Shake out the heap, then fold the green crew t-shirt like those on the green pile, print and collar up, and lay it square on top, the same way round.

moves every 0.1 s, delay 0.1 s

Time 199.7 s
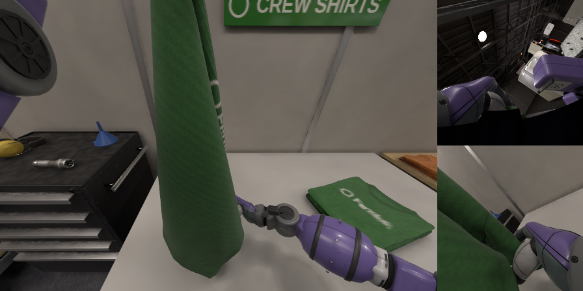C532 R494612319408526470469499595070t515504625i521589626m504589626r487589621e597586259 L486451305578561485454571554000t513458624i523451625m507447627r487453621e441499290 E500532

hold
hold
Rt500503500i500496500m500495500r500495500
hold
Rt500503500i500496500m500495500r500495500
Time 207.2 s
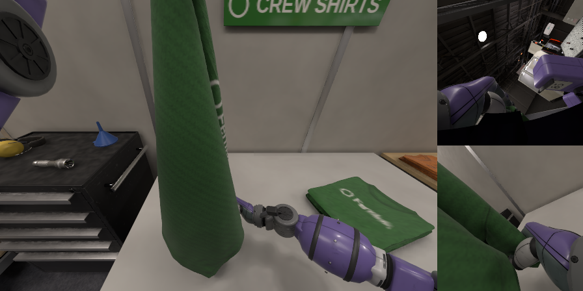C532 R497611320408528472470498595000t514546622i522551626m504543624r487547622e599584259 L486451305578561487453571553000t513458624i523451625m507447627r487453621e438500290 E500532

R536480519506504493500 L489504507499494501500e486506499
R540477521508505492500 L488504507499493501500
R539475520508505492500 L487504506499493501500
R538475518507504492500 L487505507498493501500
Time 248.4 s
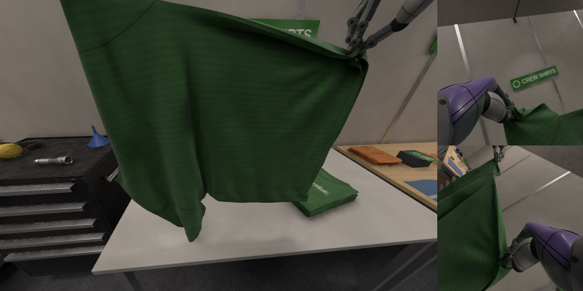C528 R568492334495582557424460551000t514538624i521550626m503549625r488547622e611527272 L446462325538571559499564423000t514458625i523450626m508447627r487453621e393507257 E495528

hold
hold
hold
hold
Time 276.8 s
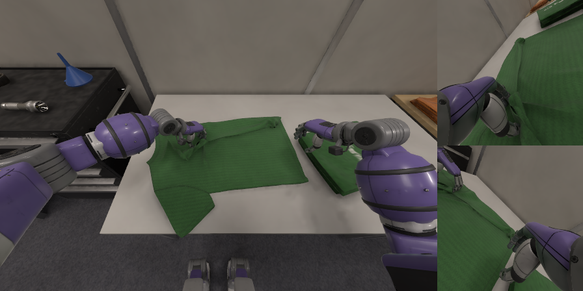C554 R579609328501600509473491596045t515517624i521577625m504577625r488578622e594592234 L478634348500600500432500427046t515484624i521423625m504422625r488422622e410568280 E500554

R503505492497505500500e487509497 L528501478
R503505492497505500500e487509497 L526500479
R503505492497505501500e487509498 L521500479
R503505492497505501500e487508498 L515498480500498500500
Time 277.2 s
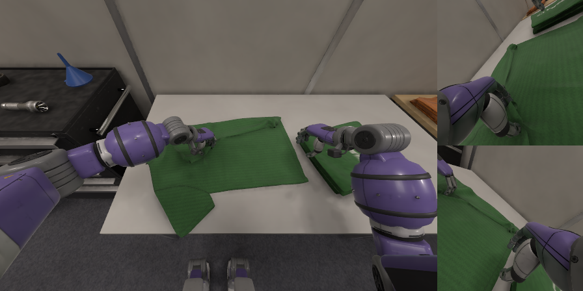C554 R580611325501600506480495598045t515517624i521577625m504577625r488578622e589595232 L488634339500600500432500427046t515484624i521423625m504422625r488422622e412570279 E500554

R503504493498504500500e489506498 L506493483500494500500
R502504493498504500500e490506498 L501485484499490500500
R502504493497504500500e490505498 L500475485500488500500
R502504494498504500500e491504499 L500471487500488500500
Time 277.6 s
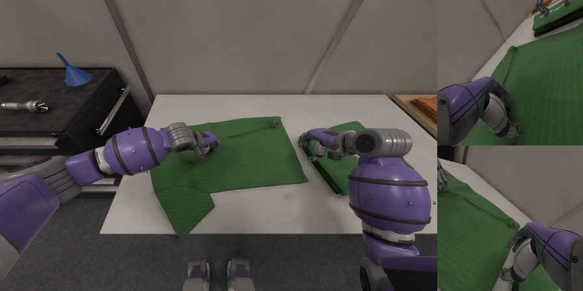C554 R581613322500600502486498599045t515517624i521577625m504577625r488578622e585598231 L491630332500600500440500420046t515484624i521423625m504422625r488422622e411573276 E500554

R502503496499503500500e493503499 L500475491500491500500
R501503497e495503500 L500484495499495500500
R501500499499501500500e498501501 L500492498
R500500500
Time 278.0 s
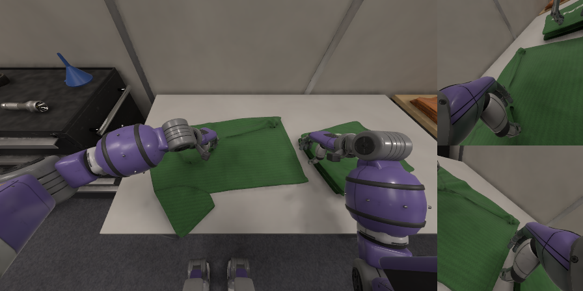C554 R582614320500600500490500599045t515517624i521577625m504577625r488578622e581599231 L491620328500600500450500413046t515484624i521423625m504423625r488422622e409572276 E500554

L500500500500500500500
hold
B496500500
B486499500
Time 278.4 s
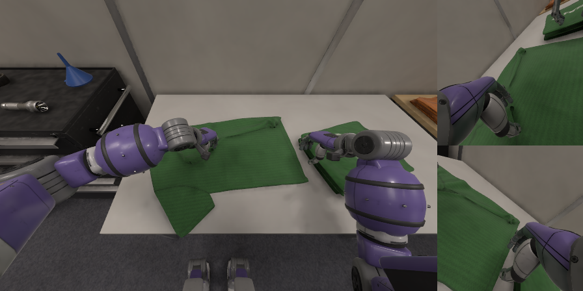C554 R582614320500600500490500600045t515517624i521577625m504577625r488578622e581599231 L491620328500600500450500413046t515484624i521423625m504422625r488422622e409572276 E500554

B474498501
B470498501
B478499500
hold
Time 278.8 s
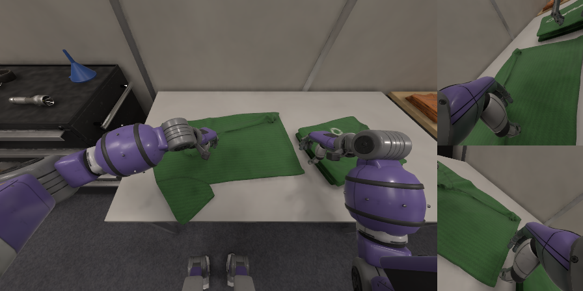C554 R582614321500600500490500600045t515517624i521577625m504577625r488578622e581600234 L491620329500600500450500413046t515484624i521423625m504423625r488422622e409572278 E500554

hold
hold
hold
hold
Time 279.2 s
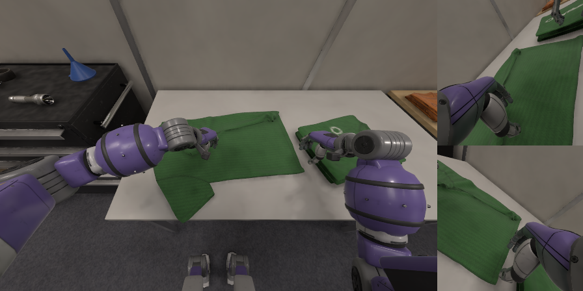C554 R582614320500600500490500599045t515517624i521577625m504577625r488578622e581599231 L491621328500600500450500413046t515484624i521423625m504423625r488422622e409572276 E500554

hold
hold
hold
R499500500500499500500
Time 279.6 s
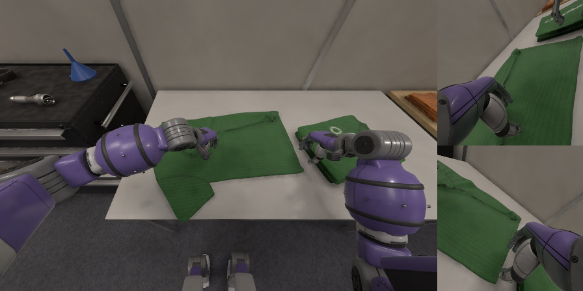C554 R582614320500600500490500600045t515517624i521577625m504577625r488578622e581599231 L491620328500600500450500413046t515484624i521423625m504422625r488422622e409572276 E500554

R497499501502497500500
R494497504504494501500
R490495506505491501500e505498498
R487494507507488502500e509496497
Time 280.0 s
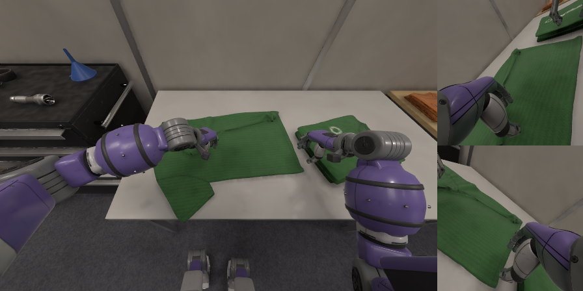C554 R580613321499600504484496599045t515517624i521577625m504577625r488578622e581599231 L491620328500600500450500413046t515484624i521423625m504422625r488422622e409572276 E500554

R484492507509486502500e509496496
R480490508512484503500e509496495
R477487509514483504500e510495495
R474484508515482505500e512493495
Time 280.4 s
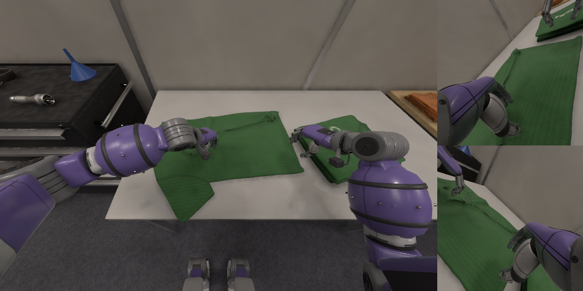C554 R570609326493598520460479589045t515517624i521577625m504577625r488578622e586597229 L491620328500600500450500413046t515484624i521423625m504423625r488422622e409572276 E500554

R473480507517482506500e513492494
R473477506519483507500e513492494
R474475505520484509500e514491493
R476472504520487511500e515489493
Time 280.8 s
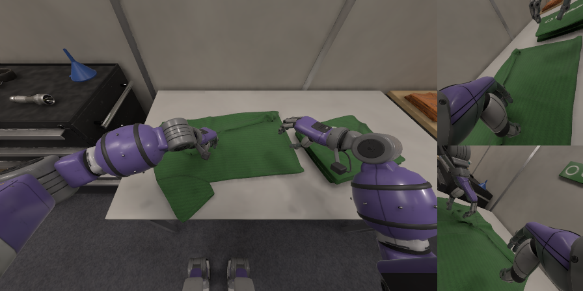C554 R558599329476588541443453567045t515517624i521577625m504577625r488578622e592593226 L491620328500600500450500413046t515484624i521423625m504423625r488422622e409572276 E500554

R480469503520490512500e516488493
R485468504520494513500e516488493
R492469505519499514500e516487494
R500471507516504514500e516486494
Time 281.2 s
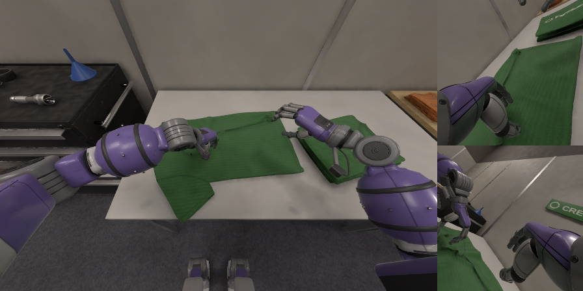C554 R551585332457567561449427545046t515517624i521578625m504577625r488578622e599588224 L491621328500600500450500413046t515484624i521423625m504422625r488422622e409572276 E500554

R509476509513508513500e516485495
R517484512508512511500e515485495
R525493514503517510500e515484496
R530505514498520508500e514484496
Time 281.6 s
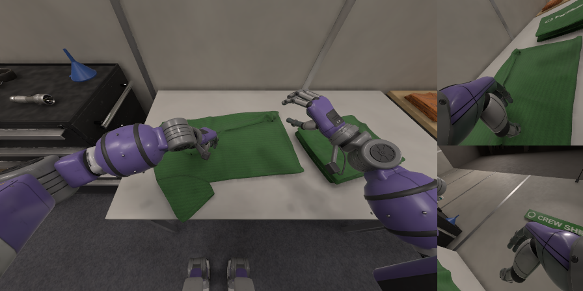C554 R556577336458552574467415541046t515517624i521578625m504577625r488578622e605583222 L491620328500600500450500413046t515484624i521423625m504423625r488422622e409572276 E500554

R534516513494522504500e514483497
R521516513494518498500e509488505
R503511513495513492500e504495513
R493511512494509488500e503497517
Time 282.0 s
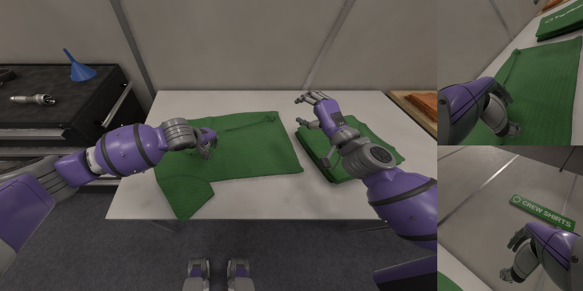C554 R567583343481557580482418554046t515517624i521578625m504577625r488578622e610576224 L491620328500600500450500413046t515484624i521423625m504422625r488422622e409572276 E500554

R502516507489509490500e504495513
R519520501484511495500e506491505
R527524495481511499500e508489500
R526526490479509500500e508489499
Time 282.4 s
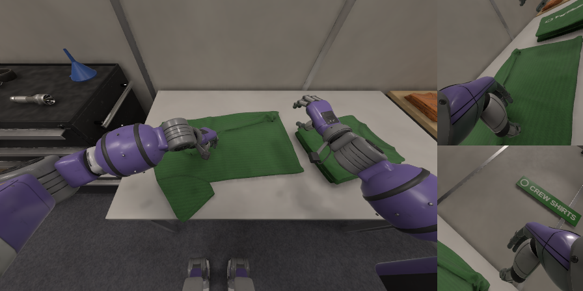C554 R574592344497574567484434573046t515517624i521578625m504577625r488578622e612573227 L491621328500600500450500413046t515484624i521423625m504422625r488422622e409572276 E500554

R521528487478507500500e507490500
R516527484478506500500e506490502
R513528481477505500500e506491502
R509525480478503500500e505492503
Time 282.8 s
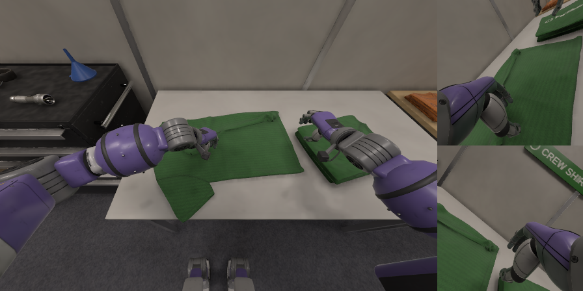C554 R581604336502592539492461592046t515517624i521578625m504577625r488578622e615569227 L491620328500600500450500413046t515484624i521423625m504422625r488422622e409572276 E500554

R506521479480501500500e504492503
R504517480482499501500e504493502
R502515480484499501500e503494501
R501511482487499501500e503495501
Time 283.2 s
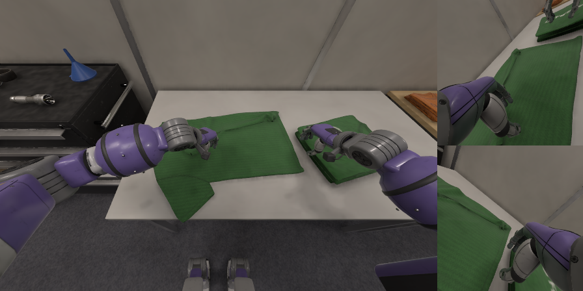C554 R583612327501599516492484598046t515517624i521578625m504577625r488578622e616567227 L491620328500600500450500413046t515484624i521423625m504422625r488422622e409572276 E500554

R500507485489498501500e502495501
R499506489491498501500e502497502
R499503493494499500500e501498502
R500502496
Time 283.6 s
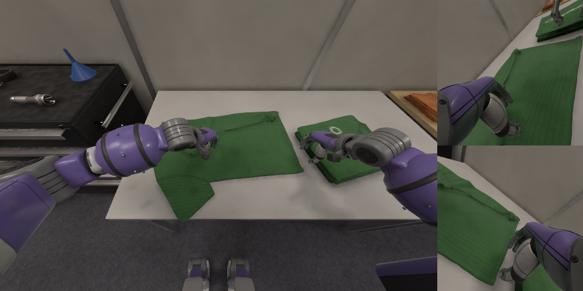C554 R583615321500600501490499599046t515517624i521578625m504577625r488578622e617565228 L491621328500600500450500413046t515484624i521423625m504422625r488422622e409572276 E500554

hold
hold
hold
L497500490500497500500t500495500i500504500m500504500r500504500
L493500478500493500500i500502500m500501500r500505500
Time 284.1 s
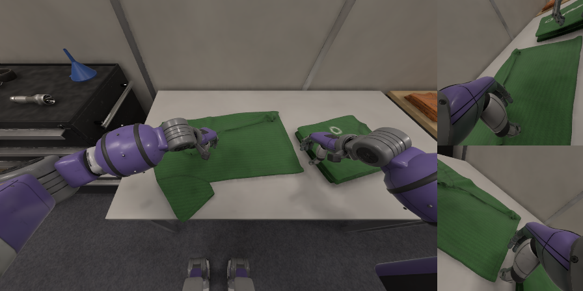C554 R583615320500600500490500599046t515517624i521578625m504577625r488578622e618565228 L491620328500600500450500413046t515484624i521423625m504423625r488422622e409572275 E500554

R499500499 L489501466500489500500t501485498i500508499m500504499
L487503458500487500500t500499500i500501500m500501500
L486504454500486500500t500492498i500506499m500504499
L485505454499486501500t499505501i500499501m500502501e490509477
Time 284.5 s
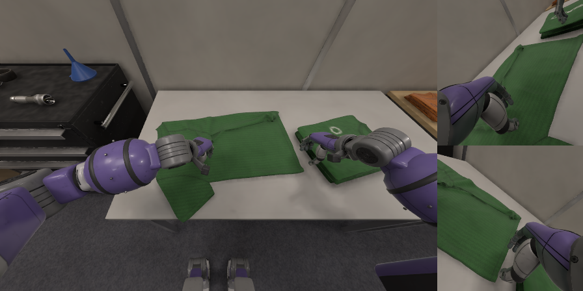C554 R583615320500600500490500599046t515517624i521578625m504577625r488578622e618565228 L487621315501600500463500407031t516474624i521429625m504426625r488427622e405576268 E500554

L485507455499488501500i500499500m500501500e490507477
L486509457500490501500e490508474
L485512457500491500500e491508471
L486514457499491500500e491506471
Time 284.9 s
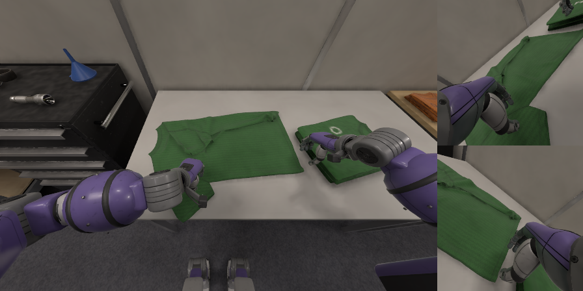C554 R583615320500600500490500599046t515517624i521578625m504577625r488578622e618565228 L480624294500600500482500402035t515478625i521428625m504428625r488427622e399580254 E500554

L488512466499493500500
L492509477500495501500
L496506488
hold
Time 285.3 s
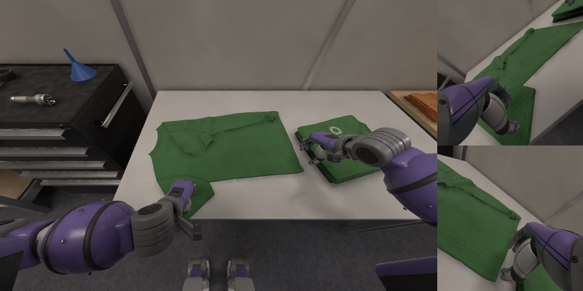C554 R583616320500600500490500599046t515517624i521578625m504577625r488578622e618565228 L475629281500600500491500400035t515478625i521428625m504428625r488427622e397581246 E500554

hold
hold
R499505500t500506500i500495500m500495500r500495500 L500500500500499500500t500498499r500502500
R498510500 L501501499500498500500t501493499i500502500m500501500
R497515499i500495500m500495500r500495500 L502502498500497500500t500499500i500501500m500502500
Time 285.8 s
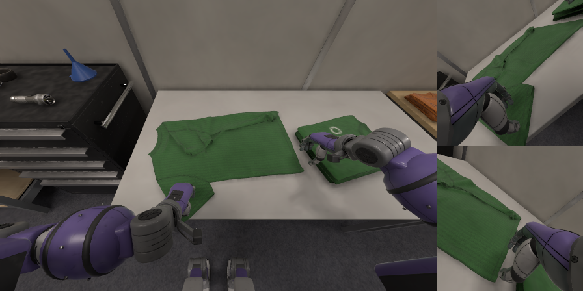C554 R583616320500600500490500599043t515518624i521576625m504576625r488577622e617565228 L475629281500600500491500400035t515478624i521428625m504428625r488427622e397581246 E500554

R497518499i500499500m499500500r500497500 L502503498500496500500t500498500m500501500
R497521499t501509498i500495499m500498499 L501504499500495500500t500503500i500501500m500501500
R497521499500500501500t500501500i500499500m500499500 L501505499500495500500t500502500
R498521499t500507499i500496500m500497500 L501506499500496500500
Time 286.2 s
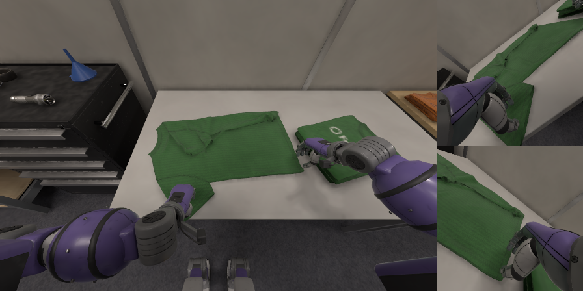C554 R581624320500600500490500599032t515524624i521571625m504572625r488571622e615570227 L476630280500600500497500400031t515475624i521429625m504429625r488429622e399584245 E500554

R499520499t499496501i500501501m500499501 L501508499500496500500
R500520500 L500511500
R499520500 L500512500500499500500
R500516500 L500511500
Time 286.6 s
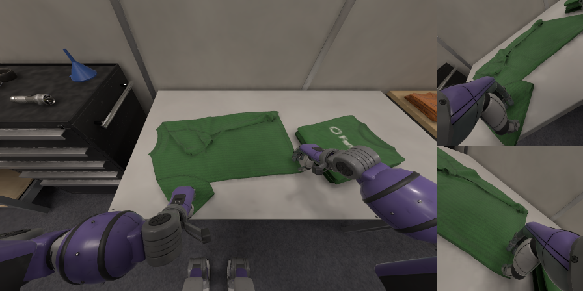C554 R581634319499600500490500599031t515524624i521570626m504570625r488571622e611575226 L476634280500600500503500400032t515477624i521430625m504430625r488429622e401586244 E500554

R500510500 L500509500
R500506499 L500506500
R500504499
Rt501500500 Lt500498500r500505500
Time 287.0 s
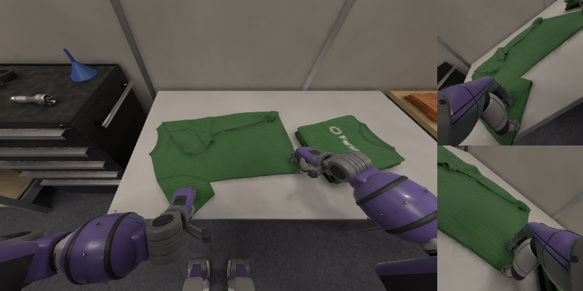C554 R581637320500600501490499599031t514523624i521570625m504570625r488571622e610576227 L476637280500600500503500400032t515477624i521430625m504430625r488429622e401586243 E500554

Lt501493499i500503500m500501500
Rt501503500i500497500m500498500r500497500 Lt501489498i500505499m500502499
Rt500505500i500495500m500495500r500494500 Lt502480495i499511498m500506499r500502500
Ri500495500 Lt503473490i499516495m500509498r499502500
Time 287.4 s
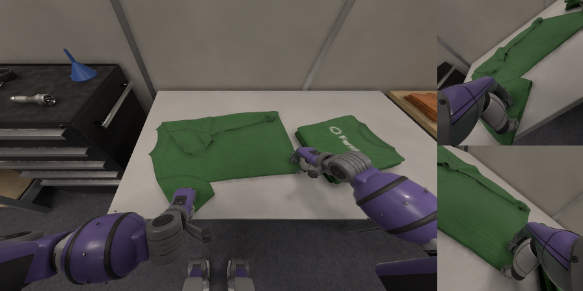C554 R581637320500600501490499599031t515523624i521570625m504569625r488570622e610576226 L476637280500600500503500400025t515471623i521432625m504431624r488433622e401586243 E500554

Rt500505500i500495500m500496500r500494500 Lt503477491i499515496m500509498r499503500
Rt500504500i500495500m500496500r500494500 Lt502485493i500511496m500507498r500504500
Rt500504500i500495500m500496500r500494500 Lt502486494i500512496m500505499r500505500
Rt500504500i500495500m500496500r500494500 Lt502485494i500514496m500504500r500504500
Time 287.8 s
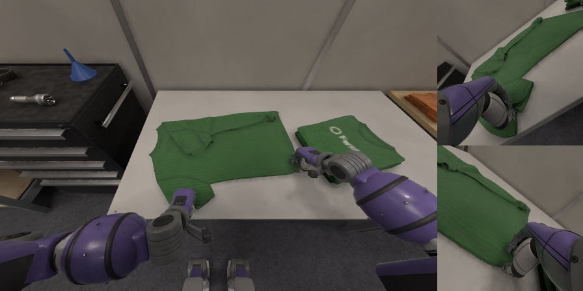C554 R581637320499600501490499599018t515529624i521563626m504563625r488562622e610576226 L476637280500600500503500400000t517454619i520440623m504442622r487437622e401586243 E500554

Rt500505500i500494500m500496500r500494500 Lt502485493m501504500r500504500
Rt500505500i500494500m500496500r500494500 Lt502483492i499516495m501504499r500504500
Rt500505500i500494500m500496501r500494499 Lt502482491i499517494m500504499
Rt500505500i500494500m500496501r500494499 Lm500504499r500502500
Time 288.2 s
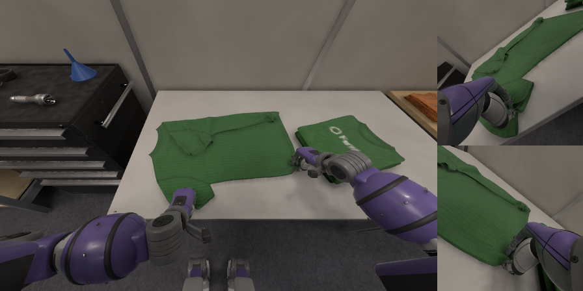C554 R581637320499600501490499599008t515534625i521557626m504558625r488554622e610576226 L476637280500600501503501400000t517455620i520441624m505444622r487443622e401586243 E500554

Rt500506500i500493499m500495500r500494500 Lt502481491i500518494m500505499r500502500
Rt500506500i500492499m500494500 Lt502480490r500502500
Rt500507499m500494499 Li499518493m500505498r500502500
Rt500503499i500498499m500494499 Lt502479489i498518492m500505498r500502500
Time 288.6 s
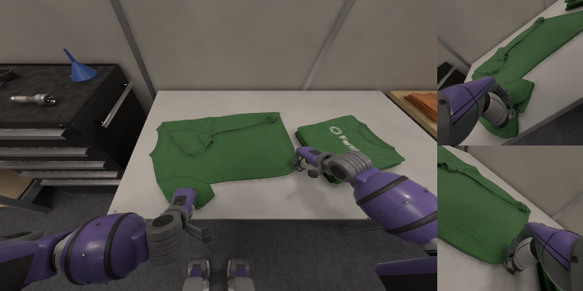C554 R581636320500600501490499599001t515537626i521552626m504554626r488548622e610576227 L476637280500600501503501400000t517455620i522442625m504446623r487445622e401586243 E500554

Rt501512497i499493498m500497499
Rt502525491i498487495m501494497 L500503499
Rt504536483i498480491m501491494 Li497518493r500501500
Rt505539480i498477489m501489494 Lt502478489m501505498
Rt505538481
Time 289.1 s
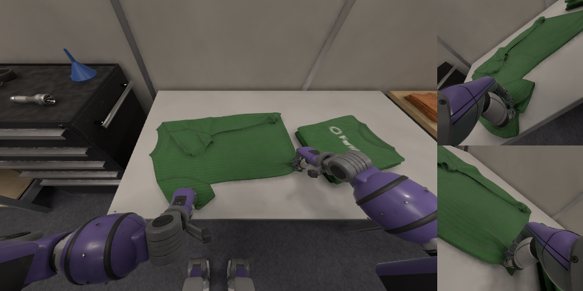C554 R581636320500600501490499599000t514538625i520551626m504551625r488547622e610576227 L476637280501600501503501400000t517454620i521442625m504447623r487447622e401586243 E500554

Li499519492
Li499520492m500506498r500501500
hold
Lt503477488
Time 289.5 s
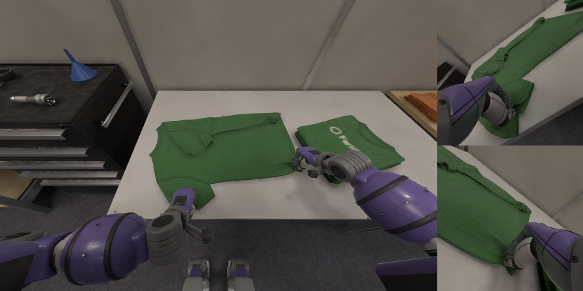C554 R581636320500600501490499599000t515539625i521551626m504551626r488547622e610576227 L476637280501600501503501400000t516455621i518442625m504447624r487448622e401586243 E500554

Lm501506497r500501500
Li503521491
hold
hold
Lm500506497
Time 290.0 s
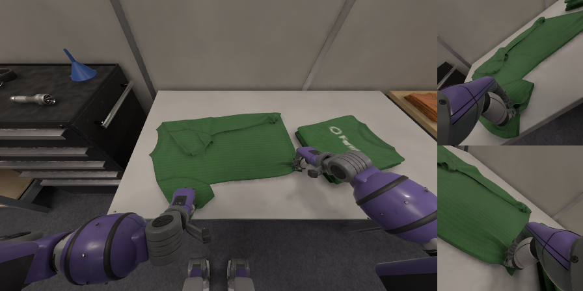C554 R581636320500600501490499599000t515539625i521551626m504551626r488547622e610576227 L476637280500600501503501400000t518454621i520441626m505448623r487449622e401586243 E500554

L500503500
R500502499 L499498503e499498506
R500500500 L498491508
R500496502 L498483514
R500493504 L497477518
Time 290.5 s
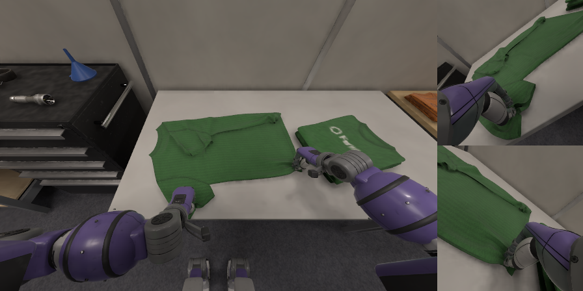C554 R581636320500600500490500599000t515539625i521551626m504551626r488547622e611576227 L475634282500600500503500400000t519453621i521441626m505449623r487449622e401585246 E500554

R500492505 L497475520
R499492505 L497475521
R499492506 L498476521
R499492507 L498477523e501490519
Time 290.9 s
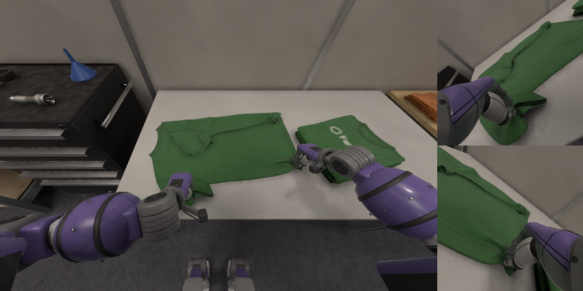C554 R580632322499600500490500599000t515539625i521551626m504551625r488547622e611575229 L474623291500600500503500400000t519452621i521441626m505449623r487449622e401582252 E500554

R499493508499500500500 L498478523499500500500i499523490e501490520
R499492509 L497478524e502490519
R499493510498500500500 L498478524499500500500e502491517
R499493511497500500500 L498478524498500500500i504522491e503490517
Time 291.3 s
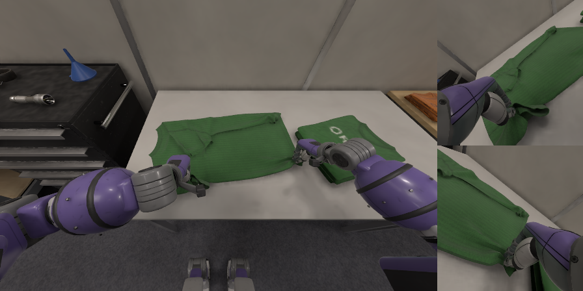C554 R580629325500600499490501599000t515539625i521551626m504551625r488547622e611575231 L473615299500600499503499400000t518452621i516441626m504449623r487449622e401579258 E500554

R499494511497500500500 L497480525e503490517
R499494512497500500500 L497483526498500500500e503491517
R498494514496500500500 L497484528497500500500e504490517
R499493515495500500500 L497485530496500500500
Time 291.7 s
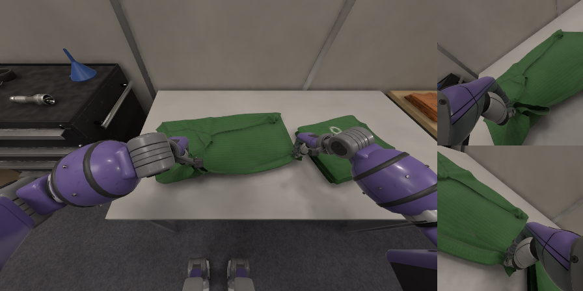C554 R580627329500600495490505599000t515539625i521551626m504551625r488547622e609576238 L472606310500600496503496400000t519452621i517441626m504450623r487449622e402575266 E500554

R499495515495500500500 L497488531496500500500
R498497515494500500500 L497492531496500500500
R499499515494500500500 L497498531495500500500r500501500
R499501513495500500500 L497504531495500500500
